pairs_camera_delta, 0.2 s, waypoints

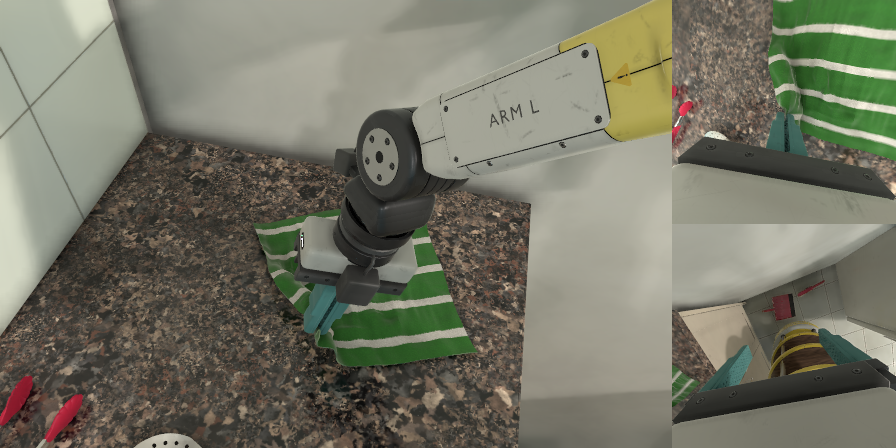R 570 7 546, -1 66 76, 93 28 -24, 110. L -21 107 652, -33 63 70, 94 17 29, 3. Camera 1537, 1 -65 -76

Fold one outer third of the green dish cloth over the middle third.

R: position x=+0 y=+0 z=+0 rotation rx=+0.1 ry=+0.0 rz=+0.0 | L: position x=+27 y=+4 z=+8 rotation rx=-0.9 ry=-7.1 rz=+4.1 grip=+3
